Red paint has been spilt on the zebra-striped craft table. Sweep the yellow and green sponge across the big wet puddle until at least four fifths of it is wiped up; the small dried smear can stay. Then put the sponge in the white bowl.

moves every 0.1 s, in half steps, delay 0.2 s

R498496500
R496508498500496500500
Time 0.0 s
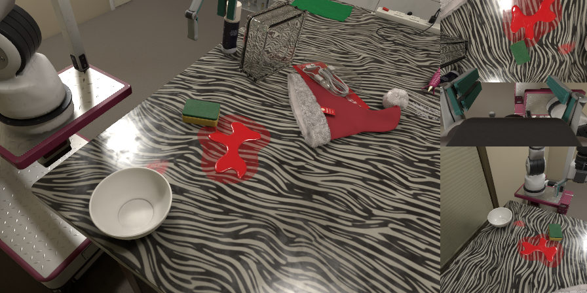C550 R500582401499600500446499416120e420488385

R494526494500490500493
R495550488500484500500
R493572484500478498495
R491584481500474498500
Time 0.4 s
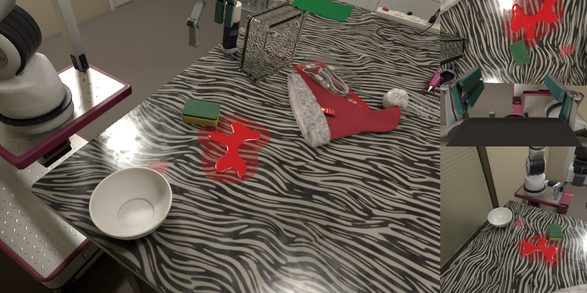C550 R499586400499600500451499413113e421489385

R491594479500474498495
R491590481500474498500
R491582483500474498500
R495564488500476498500
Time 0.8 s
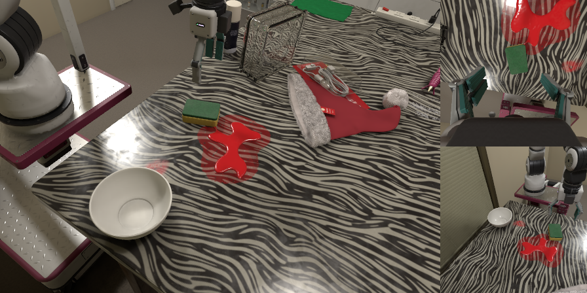C550 R498606396499600500468500405103e428491384

R496546492500482498500
R496524496500490498500
R496506498500496498497
hold
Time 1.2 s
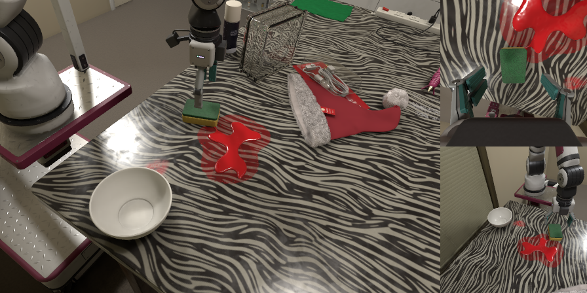C550 R497620394500600500484500401103e437494383

hold
hold
hold
hold
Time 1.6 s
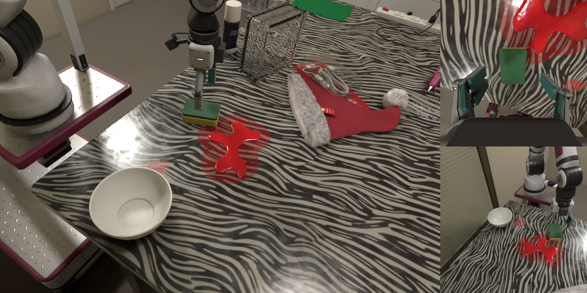C550 R497620393501600500485500401100e437494383

hold
R498494500
R498492500
hold
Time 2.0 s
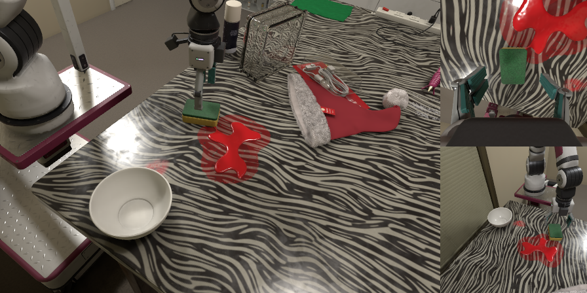C550 R497620393500600500485500401100e437494383

hold
R498500500
R498514500
R498530502
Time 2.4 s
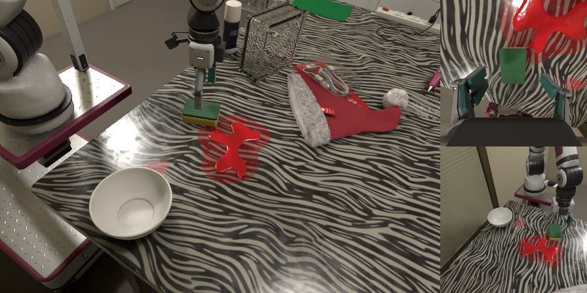C550 R497620393501600500485500401100e437494383

R498546502
R498550500500500500485
R498544500
R498534500
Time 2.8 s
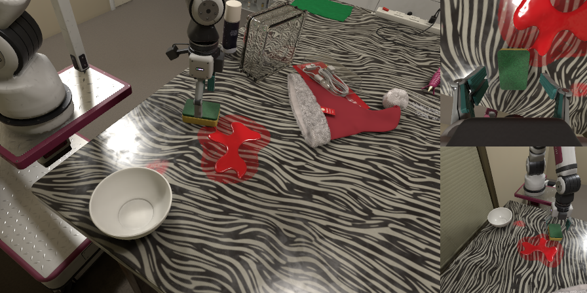C550 R497628394500600500485500401099e442497383

R498516500
hold
hold
R498496500500500500462
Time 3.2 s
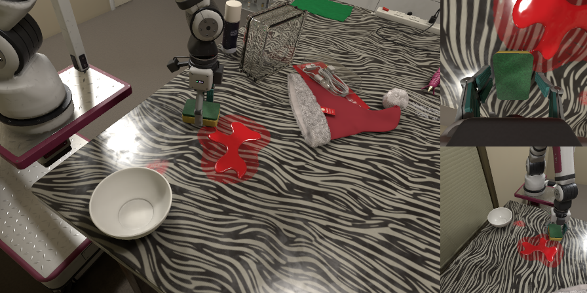C550 R497635394500600500485500401085e448500383

hold
hold
hold
R498498500
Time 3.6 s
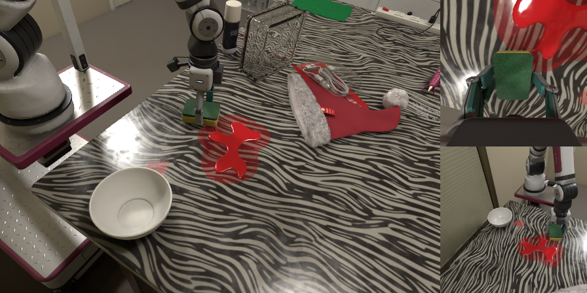C550 R496635394500600500485500401063e448500384

hold
hold
hold
hold
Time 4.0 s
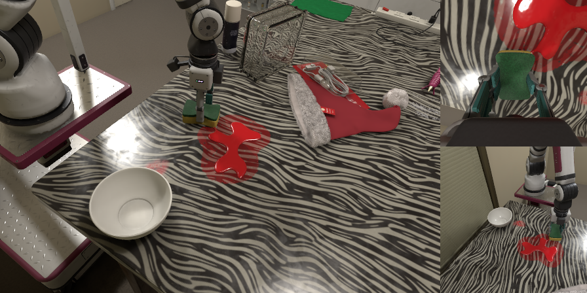C550 R497635394500600500485500401048e448500383

hold
hold
hold
R508482494
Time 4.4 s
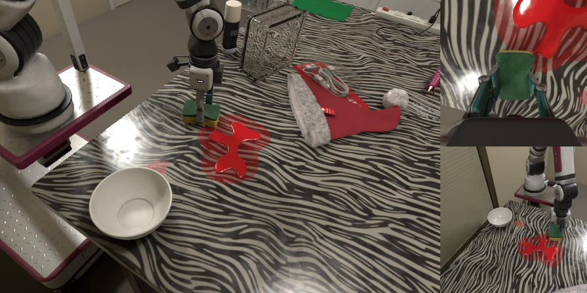C550 R497635394500600500485500401048e448500383

R521464489
R543456480
R566458471
R582478464
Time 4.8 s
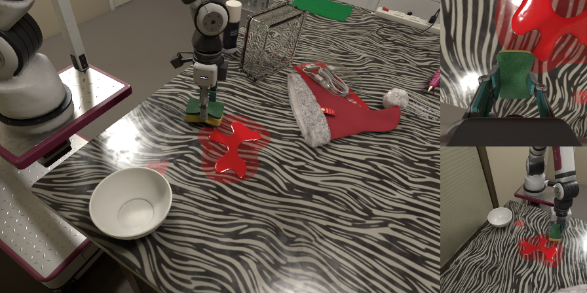C550 R500630392500600500485500401048e447499383

R586502465
R570522470
R549530477
R531530486
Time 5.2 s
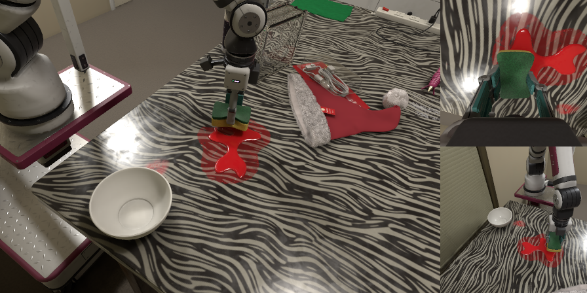C550 R518628385499600500485500401048e454504379

R516522493
R506510498
hold
hold
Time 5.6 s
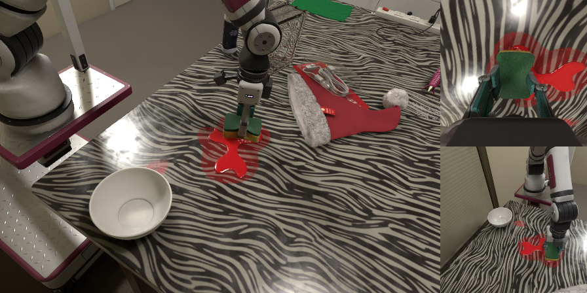C550 R524634382500600500485500401048e462510377

hold
hold
hold
hold
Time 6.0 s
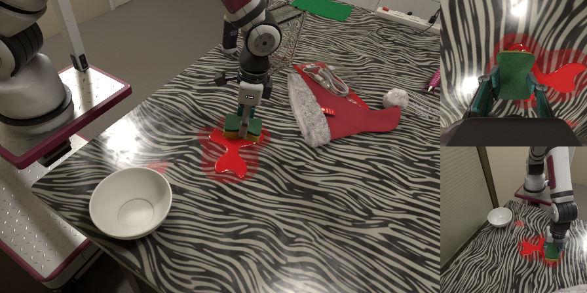C550 R524635382500600500485500401048e462511377

hold
hold
hold
hold
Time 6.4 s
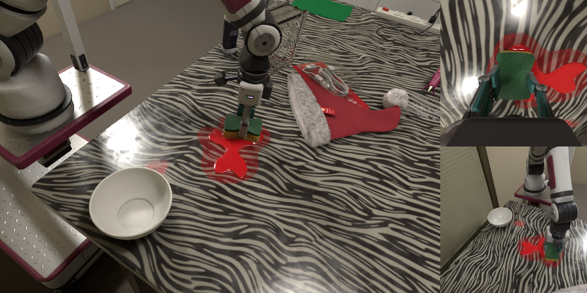C550 R524635382500600500485500401048e462511377

R496498496
R495498490
R495500486
R495500486
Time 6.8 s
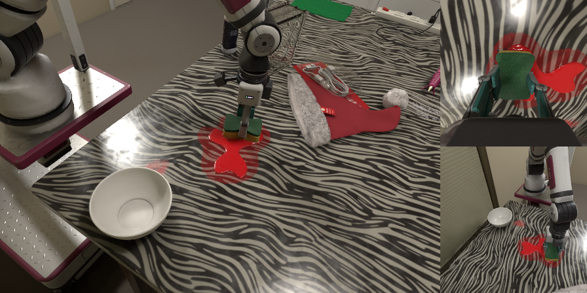C550 R524635381500600500485500401048e462511377

R493500486
R493498486
R495498488
R495498488
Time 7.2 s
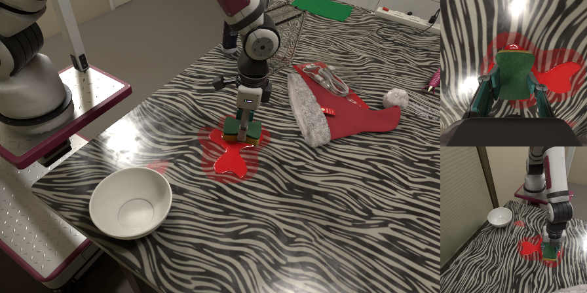C550 R523635378500600500485500401048e462510375

R493498486
R493498486
R493498486
R493498486
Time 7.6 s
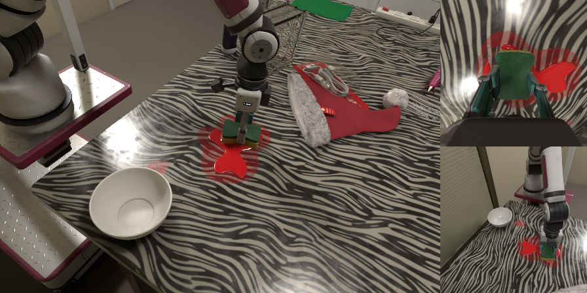C550 R523635376500600500485500401048e461510374

R493498486
R495500488
R495500488
R493498486
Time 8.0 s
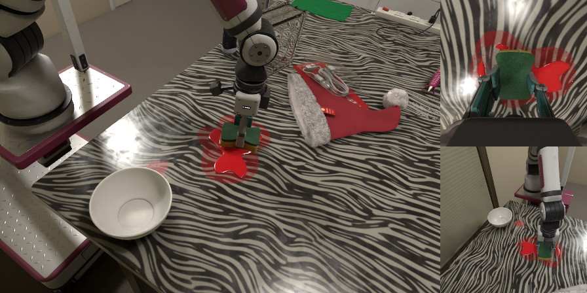C550 R522635373500600500485500401048e461510372

R493498486
R493498486
R493498486498500500500
R493498486
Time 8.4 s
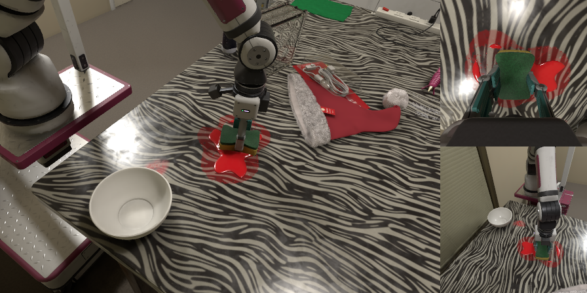C550 R521635370500600500485500401048e460510371

R493500488
R493500486
R495498486
R495498486
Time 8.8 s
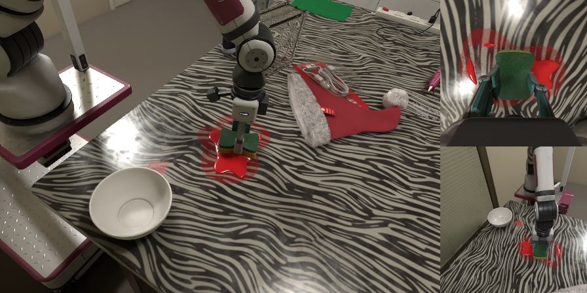C550 R520635368500600500485500401048e460509370

R493498488
R493498488
R495498486
R495500486
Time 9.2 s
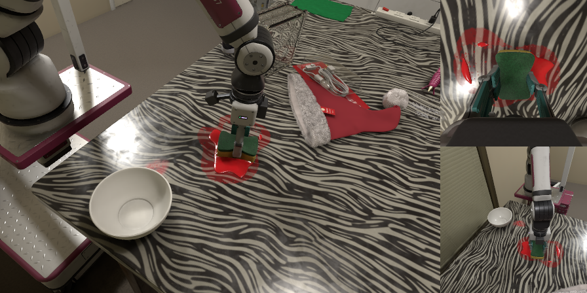C550 R520635365500600500485500401048e459509368

R493500488
R493498488
R493498486
R493498486
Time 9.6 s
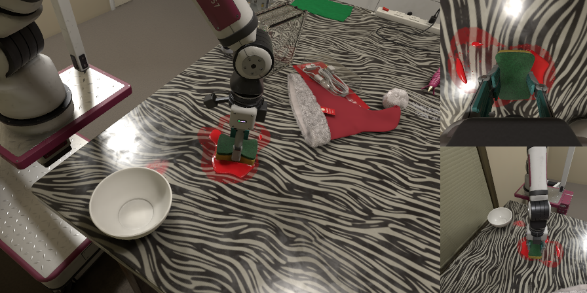C550 R519635363500600500485500401048e459509367

R493498486
R495500488
R495500488
R493498488
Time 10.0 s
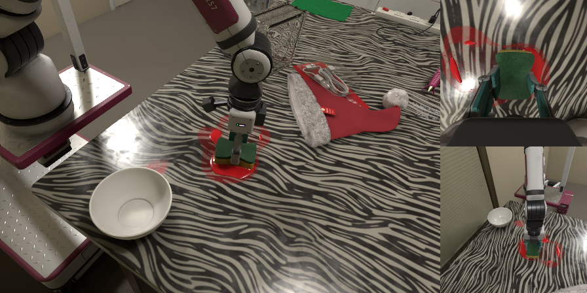C550 R518635359500600500485500401048e458509366

R493498486
R493498486
R495498486
R495498488
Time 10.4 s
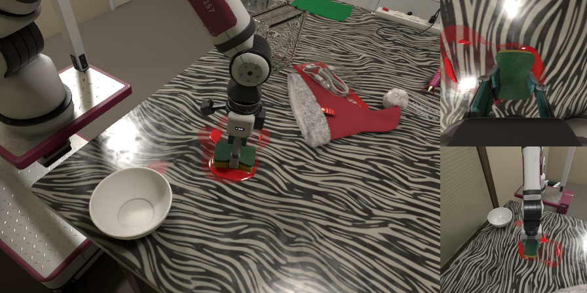C550 R518635357500600500485500401048e458509364

hold
hold
hold
hold
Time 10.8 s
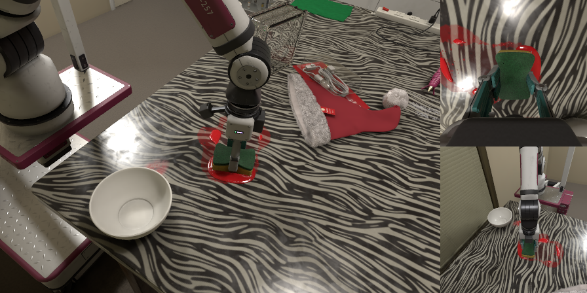C550 R517635355500600500485500401048e457509363

hold
hold
hold
hold
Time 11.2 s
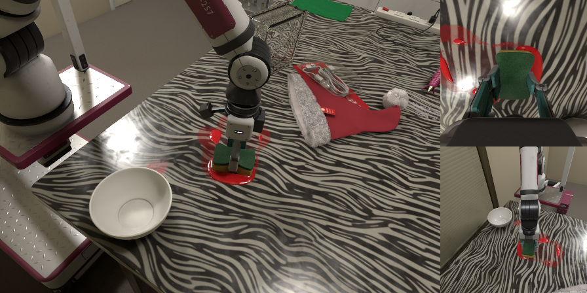C550 R517635355500600500485500401048e457509363

hold
hold
hold
R496482498
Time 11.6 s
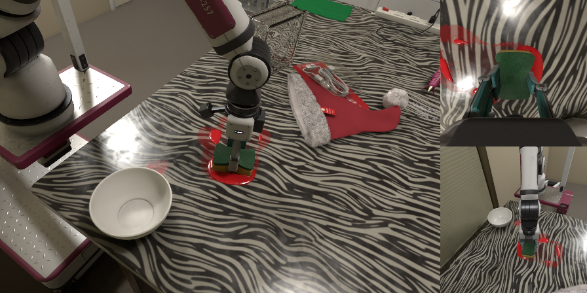C550 R517635355500600500485500401048e457509363

R494466492
R489468477
R486482461
R484498455
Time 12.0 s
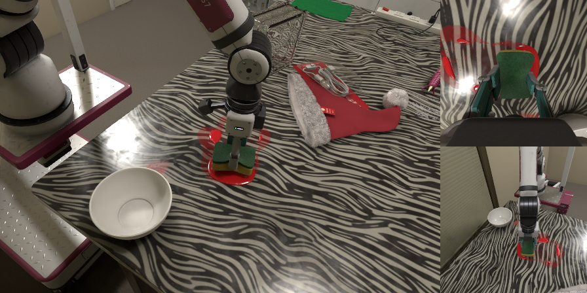C550 R517631354500600500485500401048e455507363

R484510457
R490524471
R495528488
R490516507
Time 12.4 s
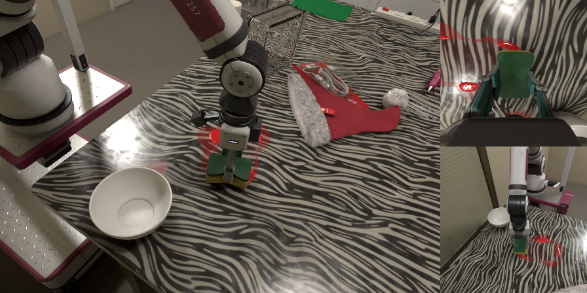C550 R513632344500600500485500401048e453507359

R481504519
R479502523
R479500525
R478500529
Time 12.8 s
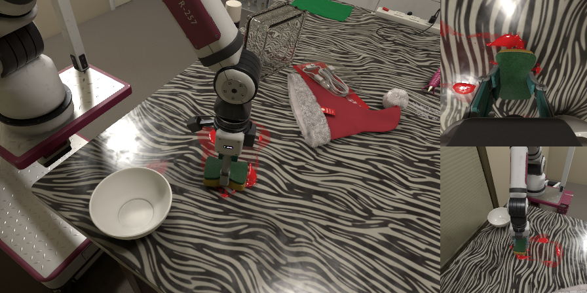C550 R511635346501600500485500401048e454508358

R478500533
R480500541
R483500549
R487500551
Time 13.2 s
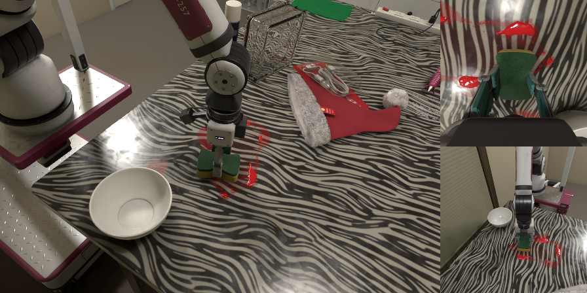C550 R508635351501600499485500401048e452506362

R491500550
R494500542
R494500534
R495500528
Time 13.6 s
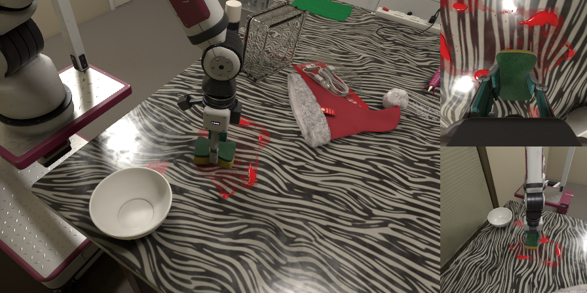C550 R506635362500600499485499401048e452504367

R495500524
R497500520
R497500518
R497498518
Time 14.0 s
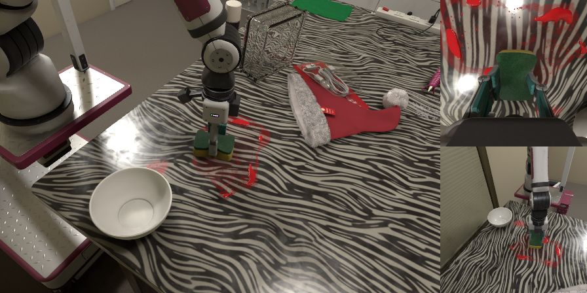C550 R505635367500600499485499401048e452503370

R497498518
R497500518
R499500516
R499500516
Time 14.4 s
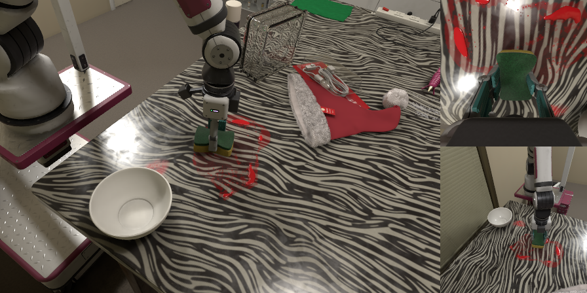C550 R505635370500600499485499401048e452503372

R499500516
R501500516
R501498518
R501498518
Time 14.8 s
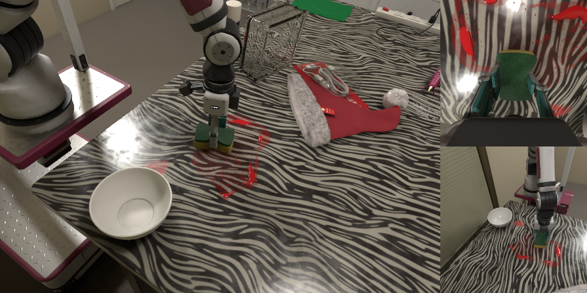C550 R506635373500600499485499401048e452503373

R503500520
R507500522
R511500525
R516500529
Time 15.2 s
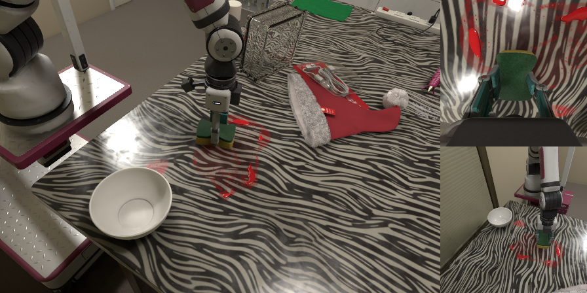C550 R507635376500600499485499401048e453504375

R522498531
R522498529
R521500525
R517500519
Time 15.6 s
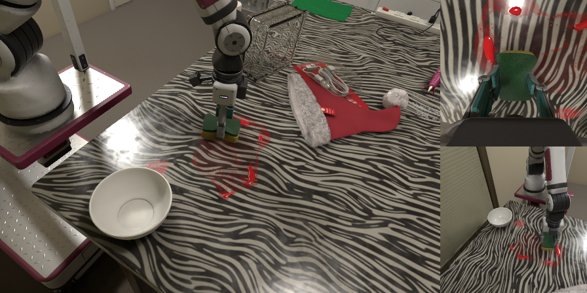C550 R511635382500600499485499401048e455505378

R513498515
R511498513
R511500513
R511500513
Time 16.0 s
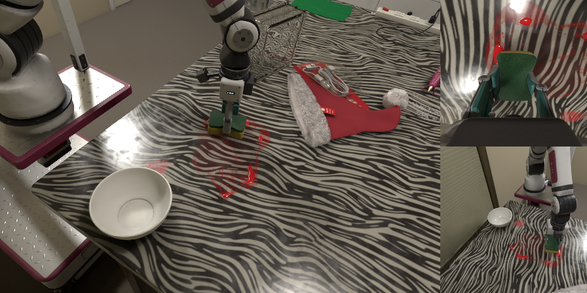C550 R514635385500600499485499401048e457507379

R511498511
R511498511
R513500511
R518500509
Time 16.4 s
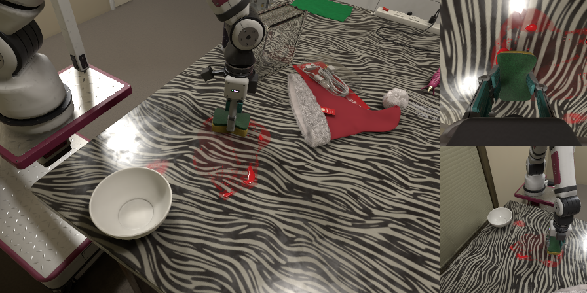C550 R517635387500600499485499401048e459508380

R524498507
R532498502
R536500494
R537498478
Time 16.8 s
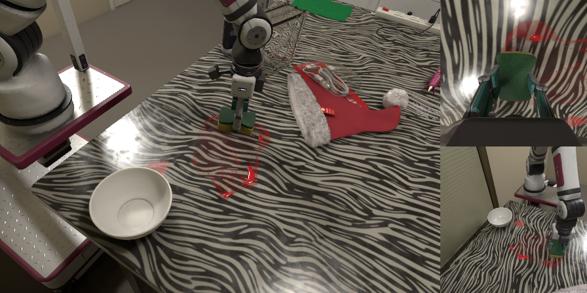C550 R522635389500600499485499401048e461509381

R536498464
R527498449
R515498445
R501500442
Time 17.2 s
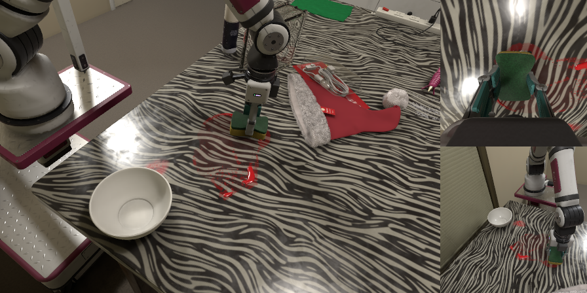C550 R529635384500600500485500401048e465513379

R491500441
R483498439
R481498441
R481500443
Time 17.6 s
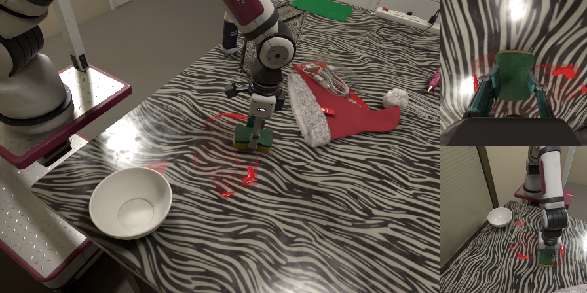C550 R530635373500600500485500401048e465514372

R481500445
R481498451
R484498459
R488500467
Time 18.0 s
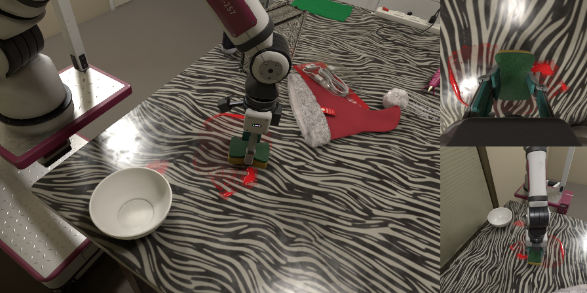C550 R526635359500600500485500401048e463513366

R489500475
R491498485
hold
hold
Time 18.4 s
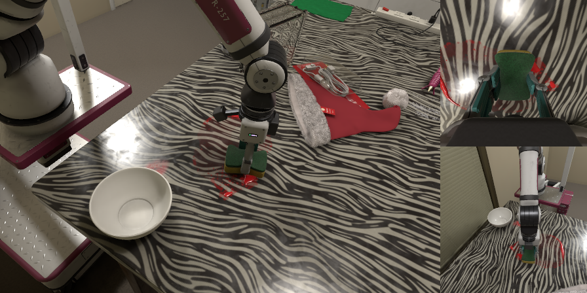C550 R524635353500600500485500401048e461512362

hold
hold
hold
hold
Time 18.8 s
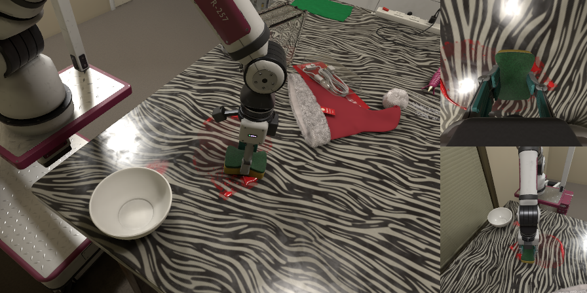C550 R524635353500600500485500401048e461512362

hold
hold
hold
hold
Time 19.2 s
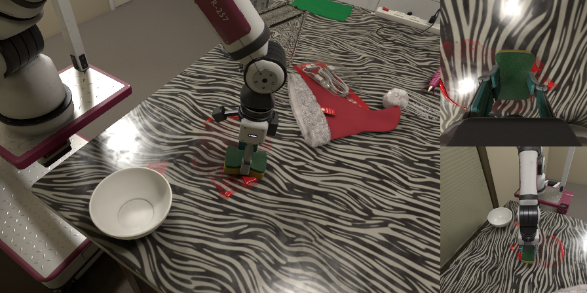C550 R524635353500600500485500401048e461512362

hold
hold
R495484510
R495468526
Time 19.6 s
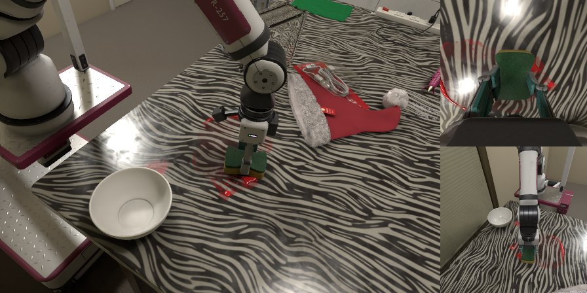C550 R524635353500600500485500401048e461512362

R493458550
R492458568
R489466588
R489482598
